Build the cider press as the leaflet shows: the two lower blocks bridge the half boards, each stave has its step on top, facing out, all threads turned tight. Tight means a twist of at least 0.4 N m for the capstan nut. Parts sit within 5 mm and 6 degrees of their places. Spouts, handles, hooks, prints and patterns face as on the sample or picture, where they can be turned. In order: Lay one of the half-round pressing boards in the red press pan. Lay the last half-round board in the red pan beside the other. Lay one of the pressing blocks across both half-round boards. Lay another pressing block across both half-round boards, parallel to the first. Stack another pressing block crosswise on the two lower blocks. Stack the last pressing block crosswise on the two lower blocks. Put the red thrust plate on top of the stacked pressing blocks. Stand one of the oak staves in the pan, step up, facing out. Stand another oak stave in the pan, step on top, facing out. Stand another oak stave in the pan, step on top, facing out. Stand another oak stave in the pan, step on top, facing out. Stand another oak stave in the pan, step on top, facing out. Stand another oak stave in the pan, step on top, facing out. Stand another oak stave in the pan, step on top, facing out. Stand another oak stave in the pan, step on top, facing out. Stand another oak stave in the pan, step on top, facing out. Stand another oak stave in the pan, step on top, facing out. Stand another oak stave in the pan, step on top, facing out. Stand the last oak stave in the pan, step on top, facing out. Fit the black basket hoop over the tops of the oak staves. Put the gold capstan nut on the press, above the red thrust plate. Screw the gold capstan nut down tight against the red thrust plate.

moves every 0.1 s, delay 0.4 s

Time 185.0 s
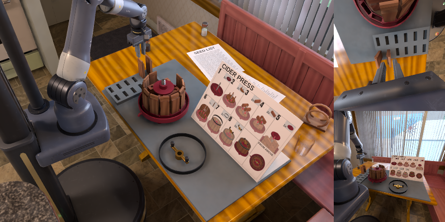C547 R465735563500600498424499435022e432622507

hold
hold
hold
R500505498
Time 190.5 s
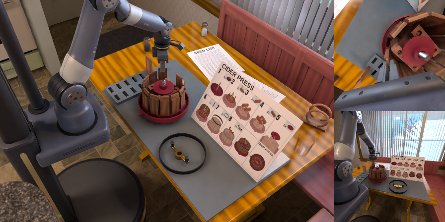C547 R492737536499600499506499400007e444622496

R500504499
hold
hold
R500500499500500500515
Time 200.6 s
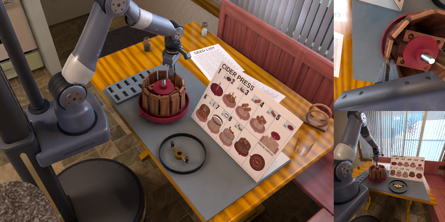C547 R503740533499600500456499410007e452626496

hold
hold
hold
hold
hold
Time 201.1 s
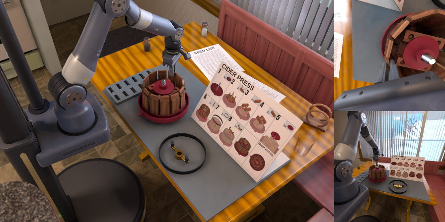C547 R503740533499600499456499410012e452626496

R499493499500500501497
R499486498
R501480495
R502479488
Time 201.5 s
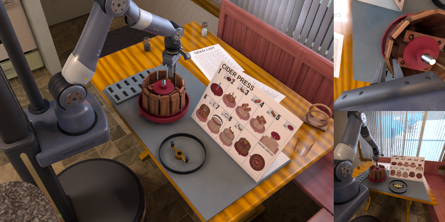C547 R503740533500600499456499410022e452626496

R506481474
R510485461
R512490453500499500500
R513495450
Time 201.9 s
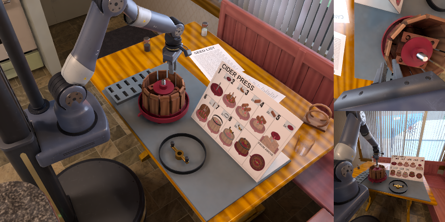C547 R504734532499600500456499410019e450624495

R514501450500499500500
R514506451
R514511451
R514516453500499500500
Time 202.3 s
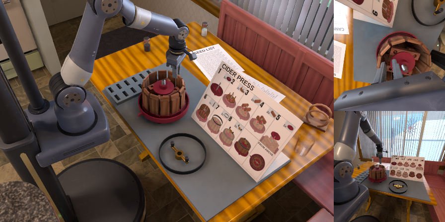C547 R508728515499600500457499410019e448620486

R514521455
R513525457
R512529461499500499500
R511534465
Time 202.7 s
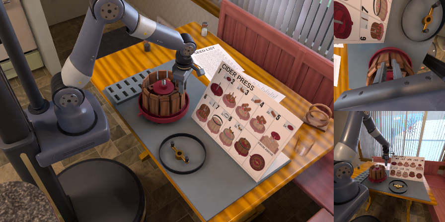C547 R514732494498600500458500409019e451620477

R509537472
R507539477
R505538485
R503535491
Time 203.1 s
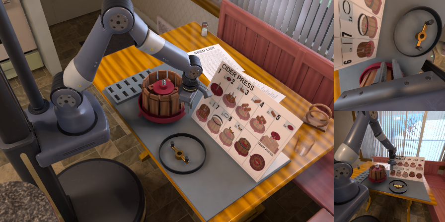C547 R520746475499600500458500409019e463627469

R501525495
R499515498
R499506500
hold
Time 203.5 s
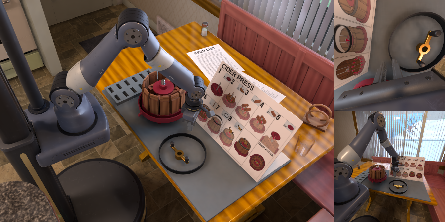C547 R522761468498600500458500409019e471634466

hold
hold
R499504499
R500508499
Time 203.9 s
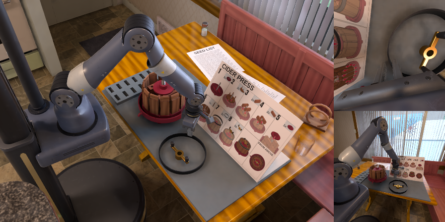C547 R523767467499600500458500409019e475639465

R500510499
R499509500
R499507500
R499504500
hold
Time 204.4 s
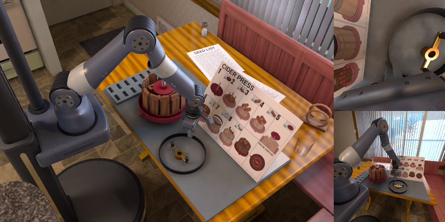C547 R523769467499600500458500409019e476640465

R499500500
hold
hold
R500499500500500500481
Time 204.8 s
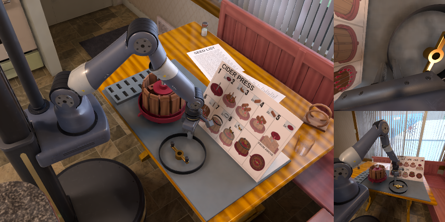C547 R523772467499600500458500409019e478642465

hold
hold
hold
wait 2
R500493499
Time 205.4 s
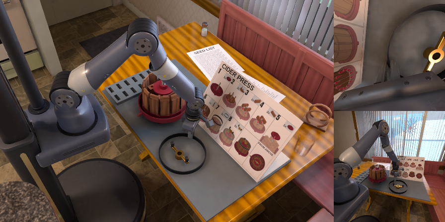C547 R523772467499600500458500409005e478642465

R500485499
R499473499500503500500
R499464500499507500500
R500456500499513500500
R499453501500519500500
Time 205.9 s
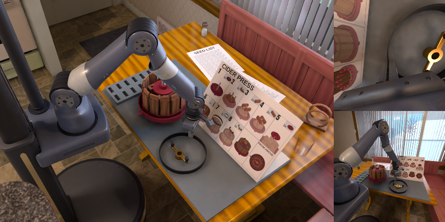C547 R523770467499600500458500409003e478642465

R499451504500522500500
R498450509500524500500
R497454517500524500500
R496460524500523501500
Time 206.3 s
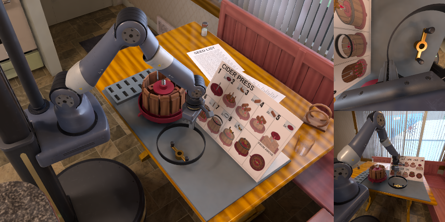C547 R523754467499600500445500416003e470633465

R495466531499522501500
R495474537499522500500
R494484541500522500500
R493492544501522500500
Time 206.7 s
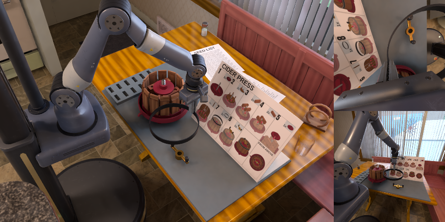C547 R522734472500600500419500441003e458623467

R493498546500523500500
R493502547500523500500
R493506541500518500500
R494508533501512500500
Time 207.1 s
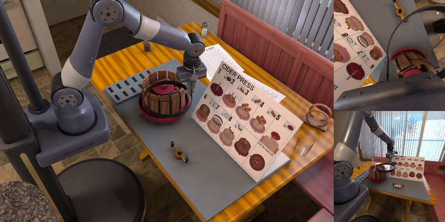C547 R520724489499600499404499472003e452620473

R496509521501506501500
R498508509500503501500
R499504502500501500500
hold
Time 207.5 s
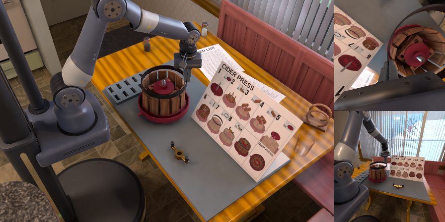C547 R518726508500600499400500501003e452621481

R499499499
hold
hold
R499501500
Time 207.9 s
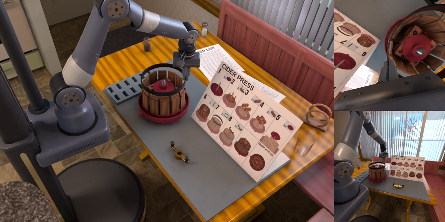C547 R517729512500600499400500505003e453623484

R499504500
R499505500500500501500
R500505499
R500505499
R499505499
R499505499
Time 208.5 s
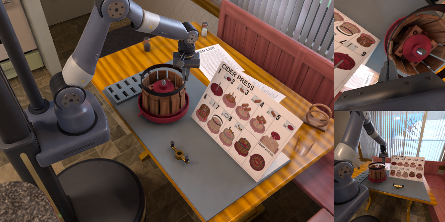C547 R517730512500600499400500505003e454623485

R499504499
R499504500
R499504500
R499503499
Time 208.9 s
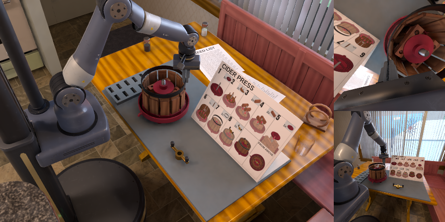C547 R517733512499600499400499505003e455624485

hold
hold
hold
R500499500500500500511
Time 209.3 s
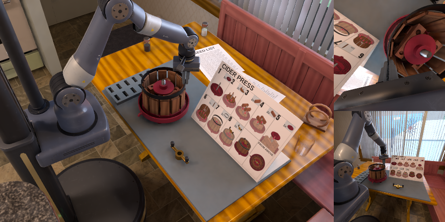C547 R517735512499600499400499505003e456625486

hold
hold
hold
hold
hold
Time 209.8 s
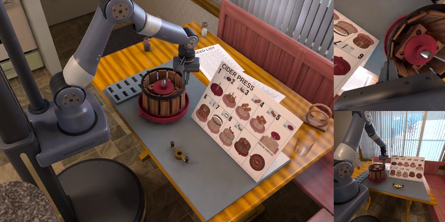C547 R517735512500600499400500505003e456625486

R499494499501500500536
R499489497501499500500
R499489489501497500500
R498493478500494500500
R496497463500488500500
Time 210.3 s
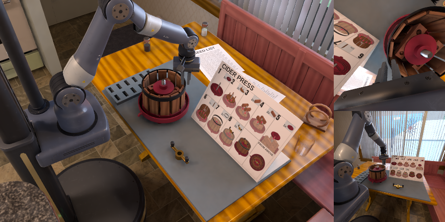C547 R517735512499600499400499505014e456625486

R495501452500483500500
R494504447500480500500
R494506446500479500500
R494509446500478500500
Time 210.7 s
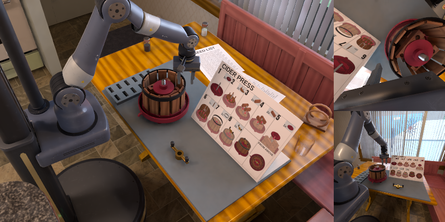C547 R517732508499600500400499500049e454623483

R494512446499478500500
R494516448499478500500
R494520449500478500500
R494524450500478500500
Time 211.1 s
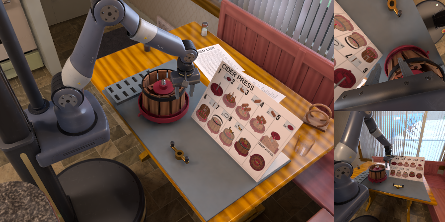C547 R514733486499600501404499472050e452620473

R495527454499478500500
R496530462499479500500
R496533468500481500500
R497534476500485499500
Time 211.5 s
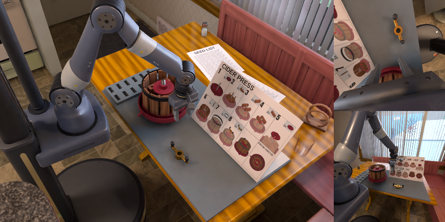C547 R512740463499600501418499442050e454621463

R498533484499489499500
R498526492499494500500
R499517497
R500508500500499500500
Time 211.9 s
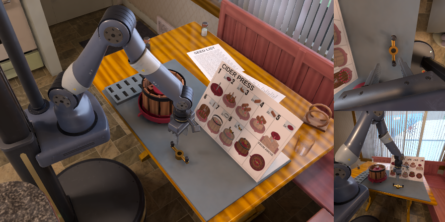C547 R510754446498600501440500420050e462627454

hold
hold
R499499500
R499500500
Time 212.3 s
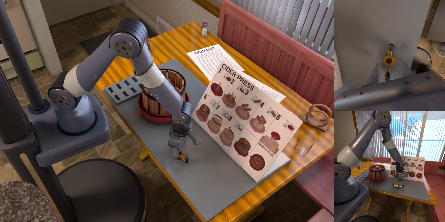C547 R509765441499600500449499414050e469633450

R499505500
R500511500500501500500
R500515500
R499515500
R499511500
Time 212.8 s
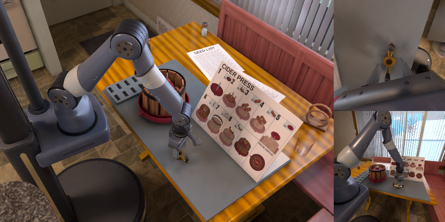C547 R509766441498600500449499414050e470634450

R499507500
hold
hold
hold
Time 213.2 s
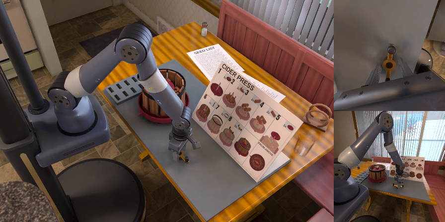C547 R509772441498600500449499414050e473638449

R500500500500500500474
hold
hold
hold
R499499500
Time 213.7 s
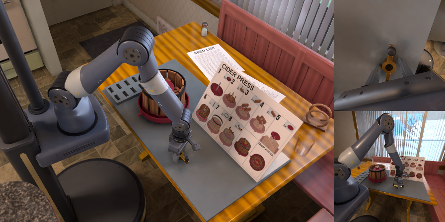C547 R509774441498600500449499414050e474639449

hold
hold
hold
R500493500500499499500
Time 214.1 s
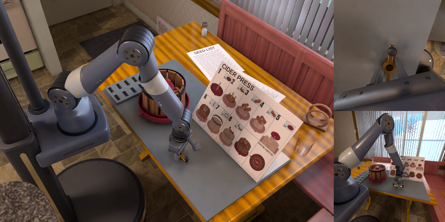C547 R509774441498600500449499414033e474639449

R500484501500498498500
R499472504500494499500
R498462508500488500500
R496456514500482500500
R494456519500478500500
R493458525500475500500
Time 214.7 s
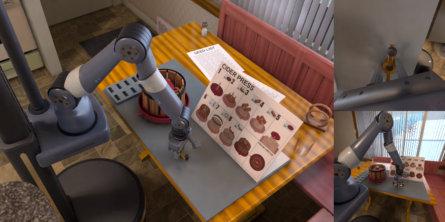C547 R509769442500600500451500413033e472637449

R492461530500474500500
R492464535500474500500
R491466539500474501500
R490471541500475501500
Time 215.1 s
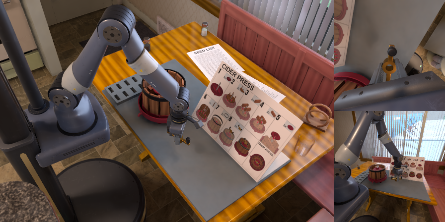C547 R507751449500600500478500402033e460625455

R489474544501475500500
R489478546501474500500
R489481547500474500500
R489486548500474500500
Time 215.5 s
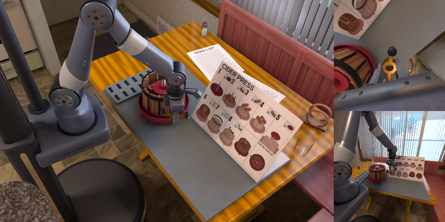C547 R503734467499600499522500402033e445615465

R488489549501474500500
R488492550501474500500
R489495548501476500500
R490500542501482501500
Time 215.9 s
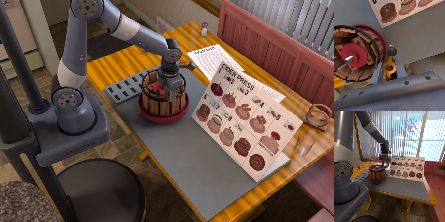C547 R499727484500600499554499416033e438613470

R492505535500488500500
R495509522500493500500
R497509510
R499506502
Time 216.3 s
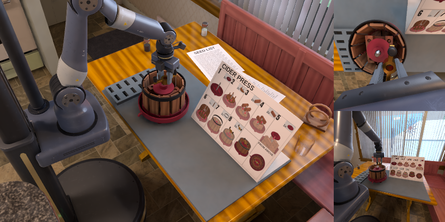C547 R494724508499600500582500443033e436613478

hold
hold
hold
hold
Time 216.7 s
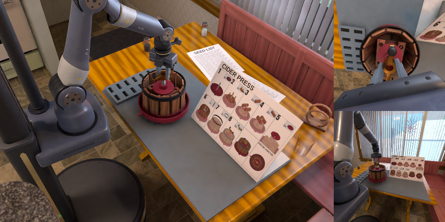C547 R493728514499600499586500449033e437614482

hold
R500501499
R500504499
R500505499
R500505499
R500505499
R500505499
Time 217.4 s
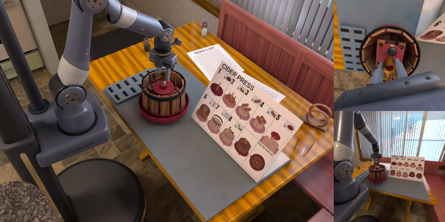C547 R493728514499600500586500448033e438614482

R500499499
hold
hold
hold
